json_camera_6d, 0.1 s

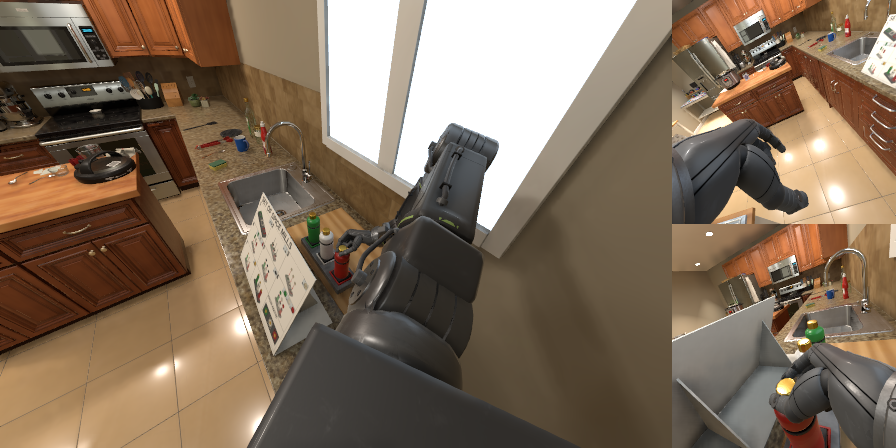R 12 87 707, -71 71 -1, -56 -56 61, 1, tips 14 29 103, 14 46 103, 5 39 54, -8 34 48, -18 34 44. L -486 434 66, 18 60 78, 71 47 -53, 37, tips 12 -5 104, 13 -73 106, 5 -37 62, -9 -34 55, -18 -33 50. Base. Head -65 42. Camera 1621, 0 -75 -66
{"right": {"position": [0.012, 0.087, 0.707], "rotation": [-0.430, -0.439, -0.789, -0.559, -0.556, 0.615], "gripper": 0.001, "thumb": [0.014, 0.029, 0.103], "index": [0.014, 0.046, 0.103], "middle": [0.005, 0.039, 0.054], "ring": [-0.008, 0.034, 0.048], "little": [-0.018, 0.034, 0.044]}, "left": {"position": [-0.486, 0.434, 0.066], "rotation": [0.682, -0.647, 0.342, 0.708, 0.467, -0.529], "gripper": 0.037, "thumb": [0.012, -0.005, 0.104], "index": [0.013, -0.073, 0.106], "middle": [0.005, -0.037, 0.062], "ring": [-0.009, -0.034, 0.055], "little": [-0.018, -0.033, 0.050]}, "base": [0.000, 0.000, 0.000], "head": [-1.134, 0.727]}

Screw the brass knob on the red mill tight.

{"right": {"position": [0.012, 0.086, 0.708], "rotation": [-0.491, -0.501, -0.713, -0.375, -0.617, 0.692], "gripper": 0.000, "thumb": [0.015, 0.051, 0.093], "index": [0.017, 0.028, 0.094], "middle": [0.005, 0.038, 0.053], "ring": [-0.008, 0.035, 0.048], "little": [-0.018, 0.034, 0.044]}, "left": {"position": [-0.486, 0.434, 0.066], "rotation": [0.682, -0.646, 0.342, 0.708, 0.468, -0.529], "gripper": 0.037, "thumb": [0.012, -0.005, 0.104], "index": [0.013, -0.073, 0.106], "middle": [0.005, -0.036, 0.062], "ring": [-0.009, -0.034, 0.056], "little": [-0.018, -0.033, 0.050]}, "base": [0.000, 0.000, 0.000], "head": [-1.134, 0.727]}
